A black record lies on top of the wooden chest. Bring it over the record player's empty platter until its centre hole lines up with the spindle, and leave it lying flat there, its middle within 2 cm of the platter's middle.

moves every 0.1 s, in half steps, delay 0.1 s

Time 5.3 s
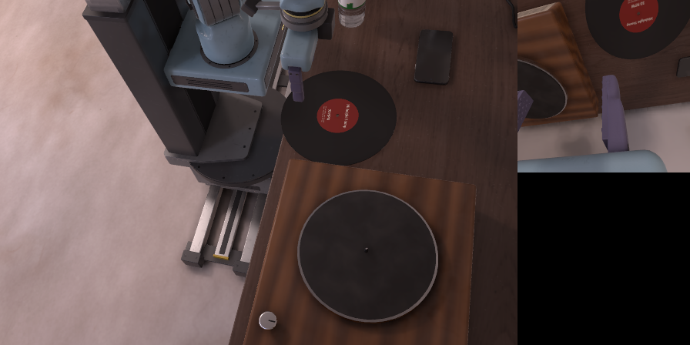C561 R500660384500600500523500597072e457618453

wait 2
R499504501503504500500
R498512504506508497500
R497520505509514498500
R495526507511518498500
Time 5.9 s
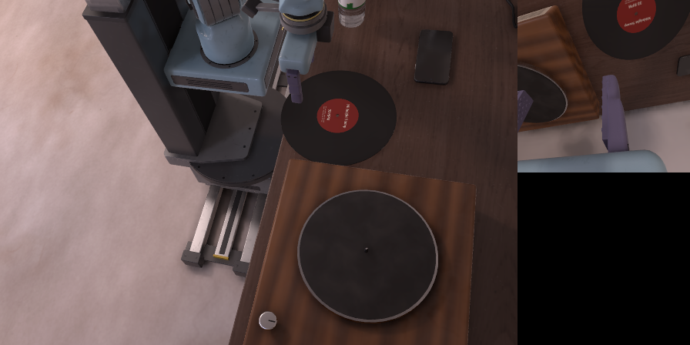C561 R499662385501600503529496596072e457618453

R494532508516524497500
R491540511521530497500
R489544515524534497500
R490546519527540497500
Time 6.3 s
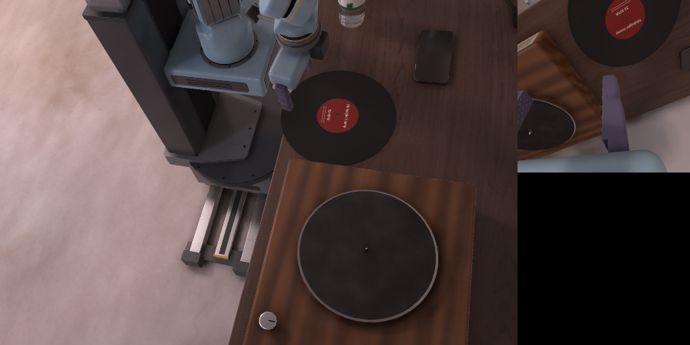C561 R498670387506598517548482586072e456619451

R489550523531546499500
R487552525534548502500e487506479
R487554528540554502500
R487550528541558504500
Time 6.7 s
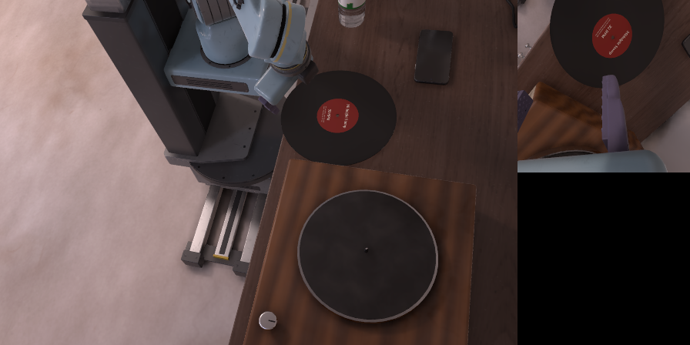C561 R496680392515592535572466561072e455619448

R490548531545562505500
R488546532551564508500e484510476
R487544530552564510500e479510473
R489540529556566512500e481510476
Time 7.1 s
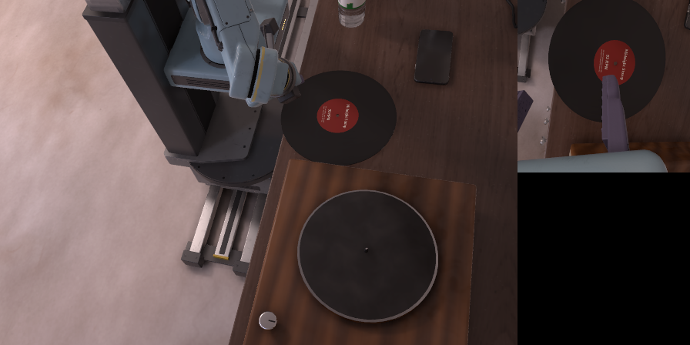C561 R493692399535575556591458499072e451622442

R491534529560568513500e483510478
R492532524562566515500e481512476
R490528522564564515500e480510478
R490524519569562516500e480512478
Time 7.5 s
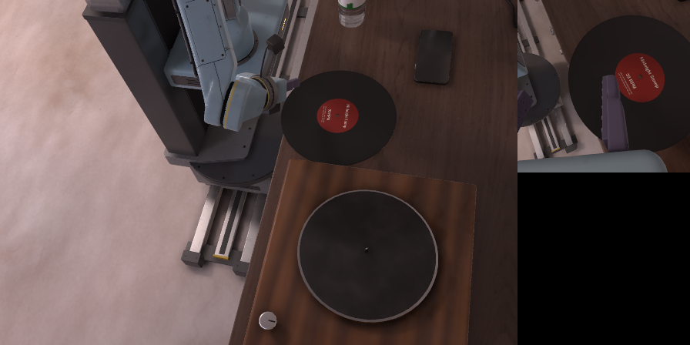C561 R491698404556554562581478446072e448623439

R491520514571562517500e478512479
R491518508571560514500e477512480
R488518505573556512500e477510480
R486518502572554511500e477512480
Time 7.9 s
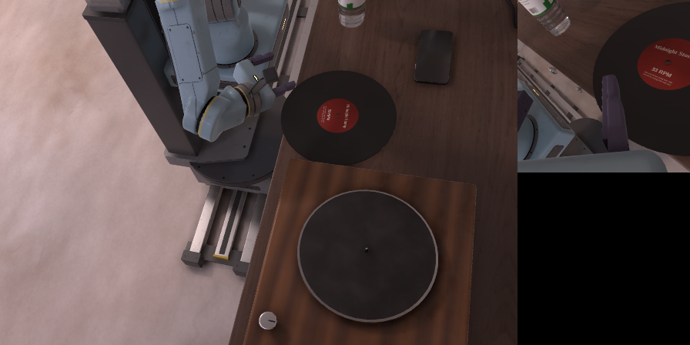C561 R489703407582527551543531415072e443626433

R486514499570550509500e477510483
R485514498568546507500e478510485
R483516493568544504500e478512485
R482514492564542502500e478510487
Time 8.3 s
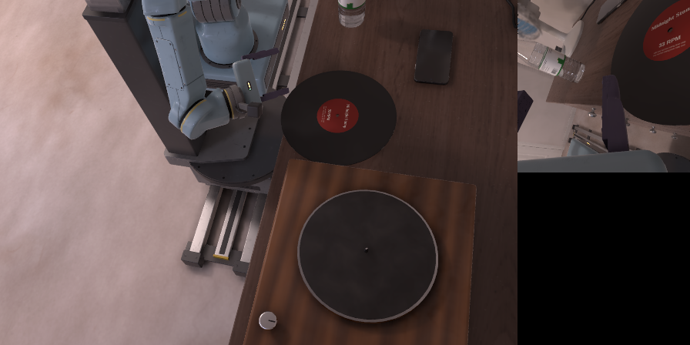C561 R485706407595510528512574433072e438629430

R481514493559538500500e479508489
R482512495555534499500e482508489
R482512495551530497500e484508491
R482512495545526497500e485508492
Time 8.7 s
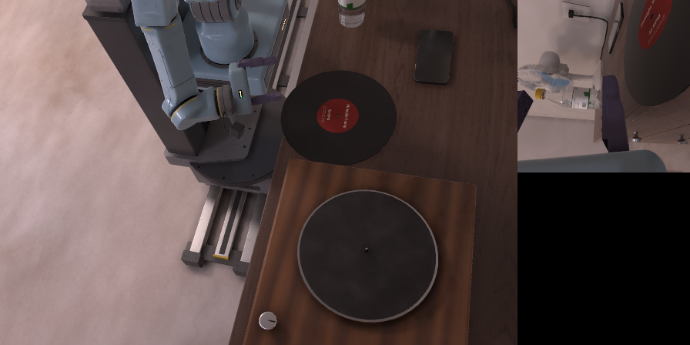C561 R481709405600502505499595469072e434630428

R485512495537524496500e486506494
R486510496531520496500e488504495
R487508498527516497500e490504495
R492506497520512498500e493502498
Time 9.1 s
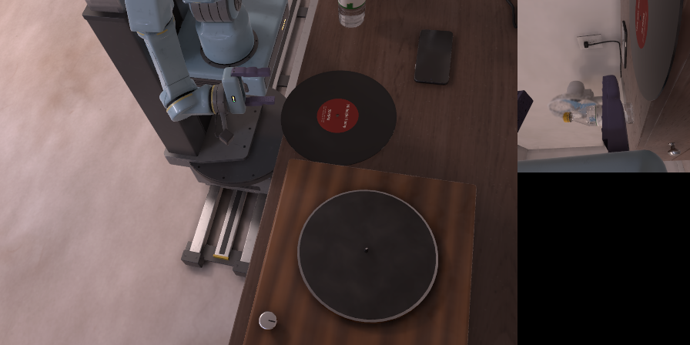C561 R478712405599500490499600494072e431631427

R494504500511508498500
R496502498
hold
R500500500500500500500
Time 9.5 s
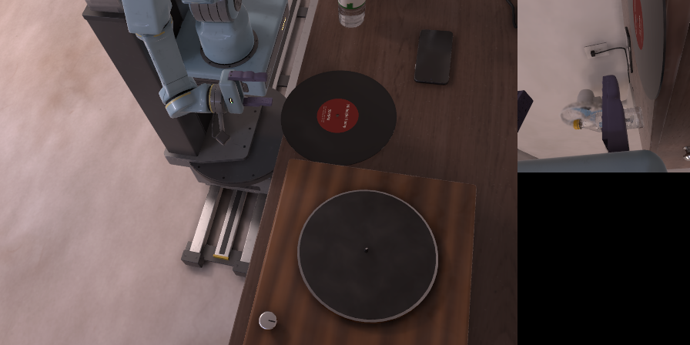C561 R477712404599500486500600500072e430632426

hold
hold
R500506500500500500491
R499514501500500500482
R497528503
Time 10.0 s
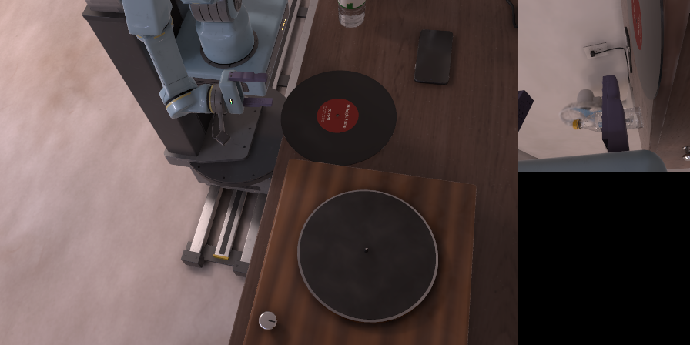C561 R477713404599500486500600500069e430632426

R496542504500500500482
R496554504
R501556504501500501489
R517542501
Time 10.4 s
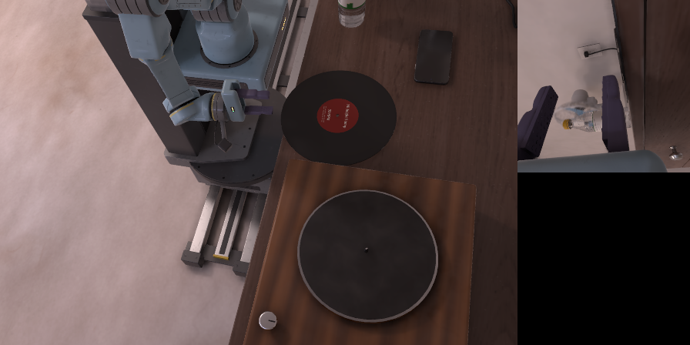C561 R477724405599500486500600500039e427643415

R530522497500500500489
R529510496
R519502497
R510500499
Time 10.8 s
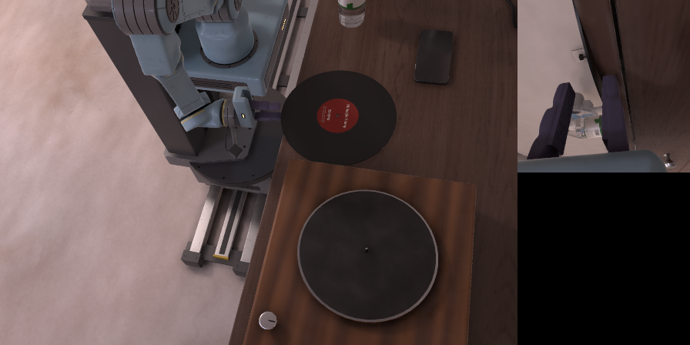C561 R482727405599500486500600500028e430646412

hold
hold
R503494500
R506490500500500500472
R506492500
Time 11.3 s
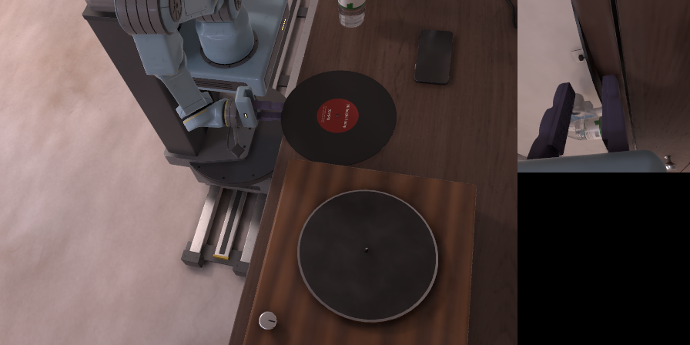C561 R483726405599500486500600500028e432645412

hold
hold
hold
hold
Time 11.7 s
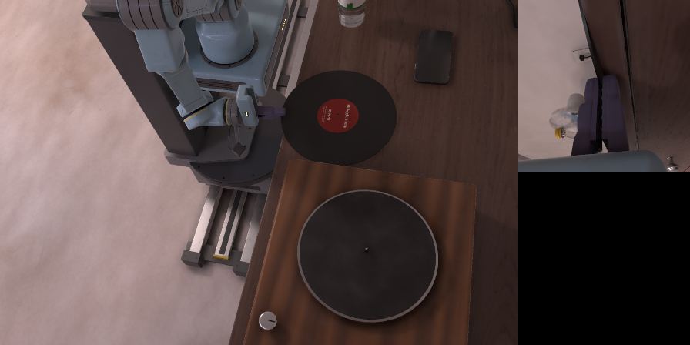C561 R484726405599500486500600500002e432644413

hold
R500492500
R500484500
R499468501
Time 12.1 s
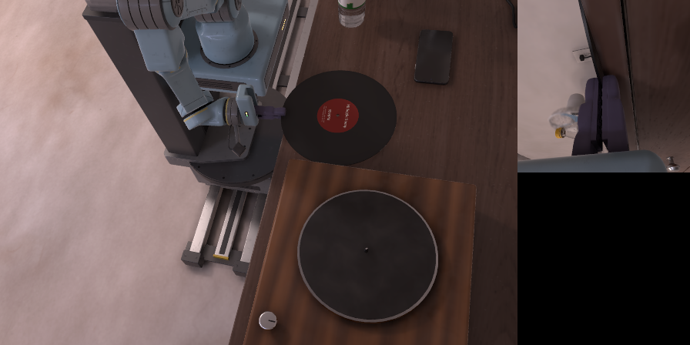C561 R484725405599500486500600500002e433642414

R500454500
R500438500
R500428500
R499422501
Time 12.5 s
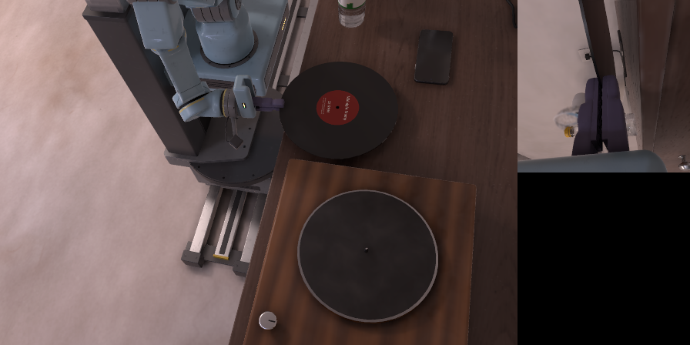C561 R483714405599501486499600500002e436631427

R500424500
R500434500
R500446500
R501464499
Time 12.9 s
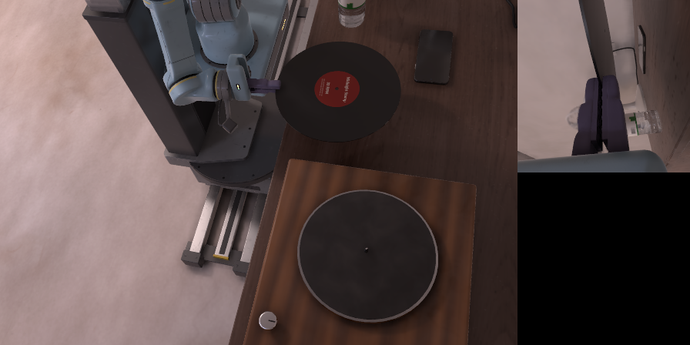C561 R483699405599501486499600500002e438621442

R501476499
R500488500
hold
hold
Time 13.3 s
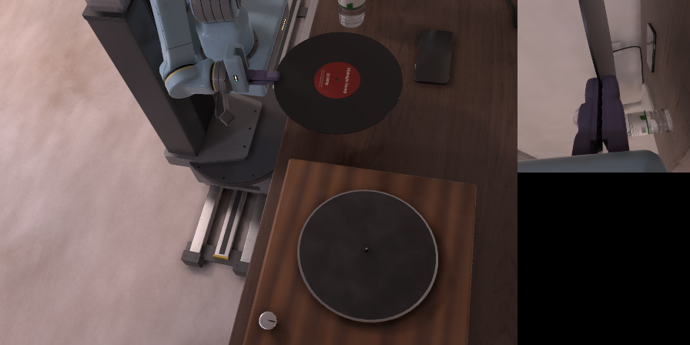C561 R483694405599500486500600500002e439620445

hold
R500498492
R503494479
R503492462e496506490
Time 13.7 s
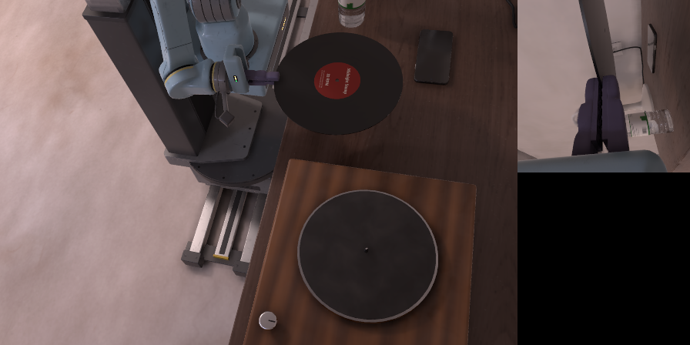C561 R484694403599500486500600500002e439620445

R504488448499502499500
R505486428
R508486413499504499500
R508488401
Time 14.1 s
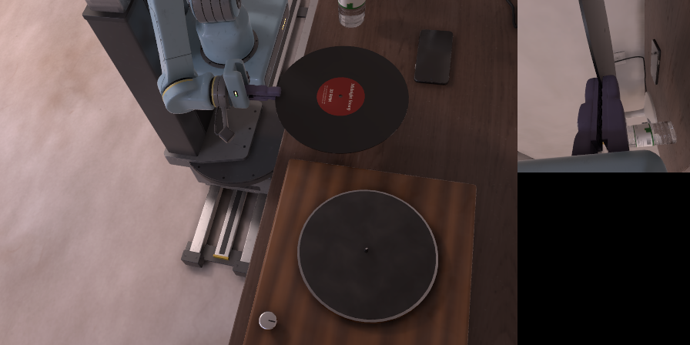C561 R485691388599500484500600500002e440623440

R510488400501504499500
R510492397501506499500
R508494398499506499500
R509498393
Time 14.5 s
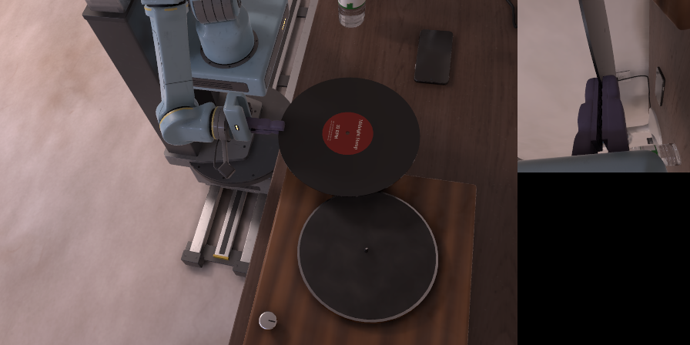C561 R486690368598500482500600500002e442627432

R509500396499504499500
R509502393500506500500e509546444
R510502394500506500500
R508502401
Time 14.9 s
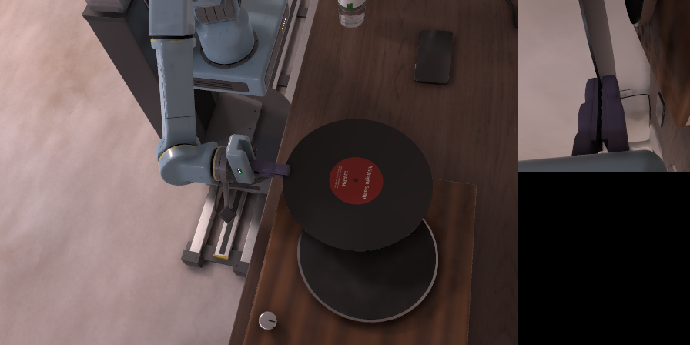C561 R488690345598501479500600500002e445636420

R509504408499504499500
R506506420
R504506435499504499500
R502504455
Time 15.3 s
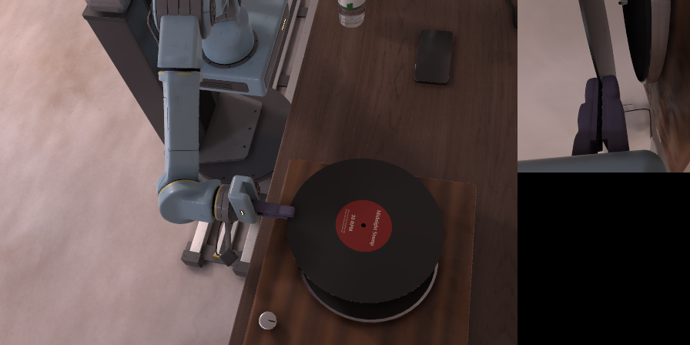C561 R490691325597500477500600500002e447650407

R503502473
R502502487
hold
hold
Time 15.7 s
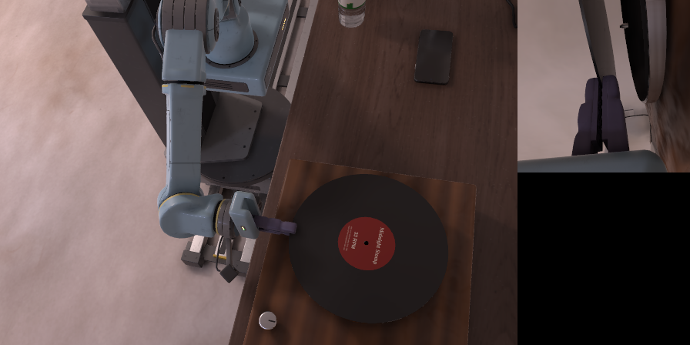C561 R490691322597500476500600500002e448653405

R501506499
R501512499
R501518499
R500518500
R500518500
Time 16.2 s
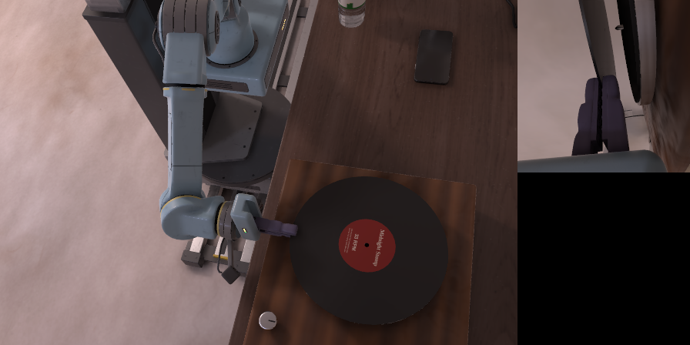C561 R490694321597500476500600500002e448654405

R500516500
R500514500
R500512500
hold
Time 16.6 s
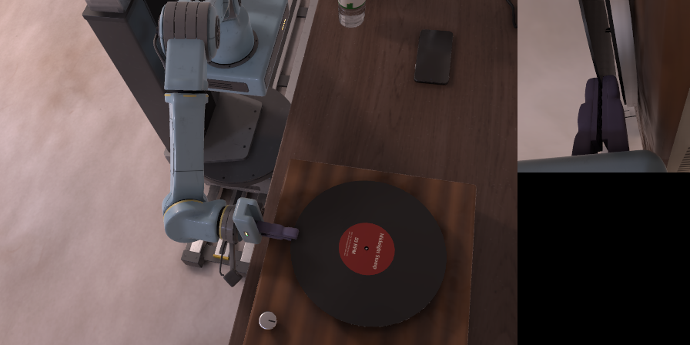C561 R490698321597500476500600500002e447656403

hold
hold
R500500500500500500510
R500500500500500500508
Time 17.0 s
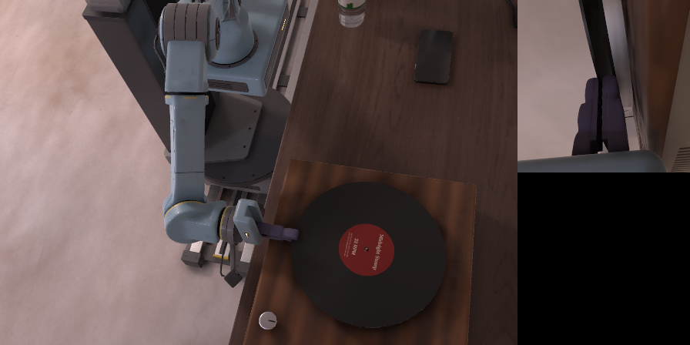C561 R490698321597500476500600500005e447656403

hold
hold
R497500500500500500504
R494500503
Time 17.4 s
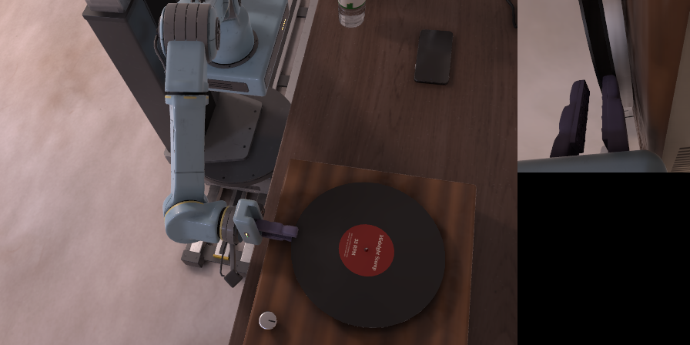C561 R490698321597500476500600500014e447656403

R494502503500500500505
R497508500
R499514499500500500503
R500514500
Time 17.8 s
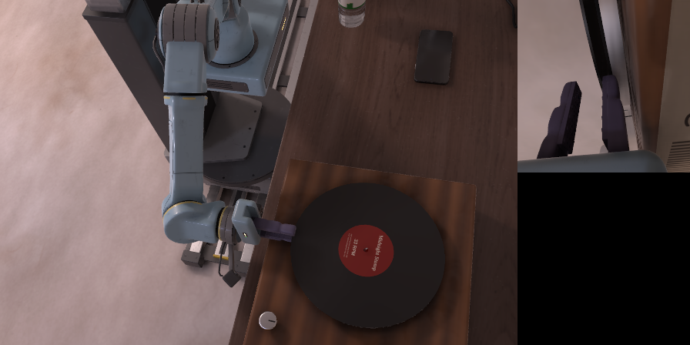C561 R490700321597500476500600500025e447657403

R496508501500502500513
R489504502
R476500506500500500515
R464498508
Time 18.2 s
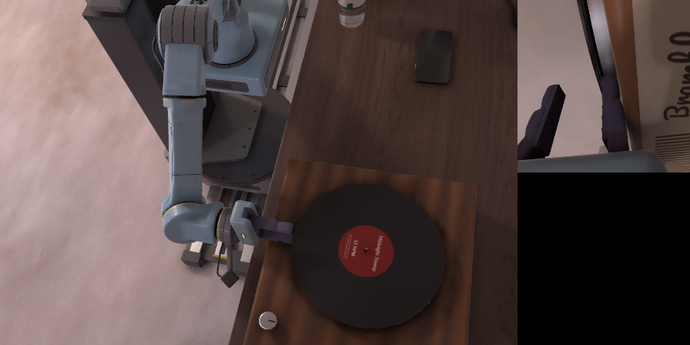C561 R487701322597500476500600500044e445656403

R453492513500500500510
R443482514
R443474514500500500511
R454472512
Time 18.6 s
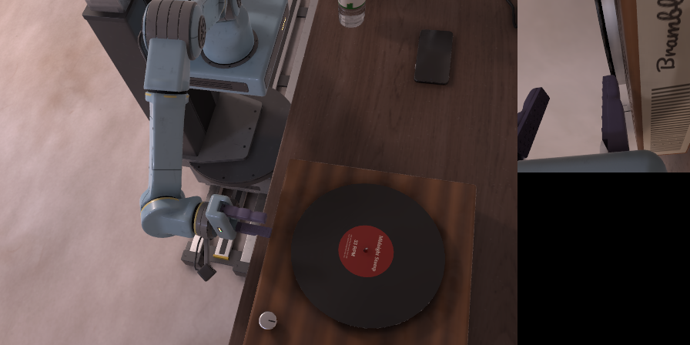C561 R475697325597500475500600500061e439653405

R467476508501498499511
R477482504
R489490502
hold
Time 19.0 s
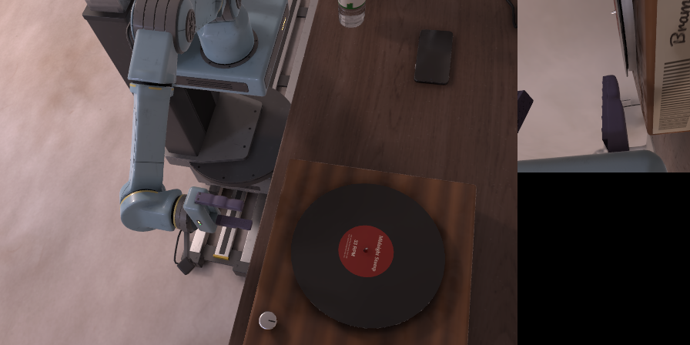C561 R470694326597500476500600500072e436651406

hold
hold
hold
hold
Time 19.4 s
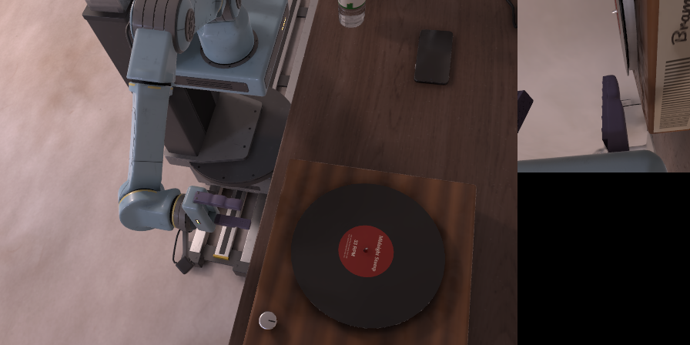C561 R470693326597500476500600500072e436651407

hold
hold
hold
hold
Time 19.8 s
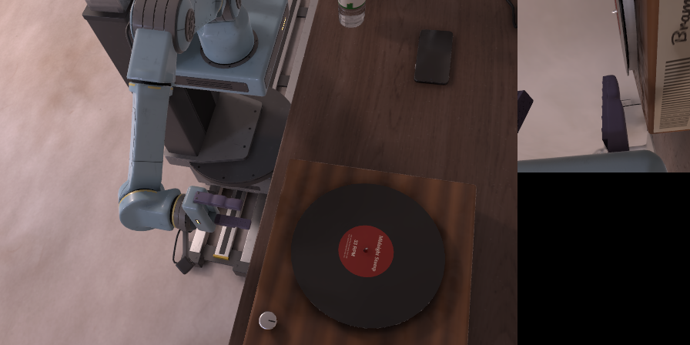C561 R470694326597500476500600500072e436651407

done
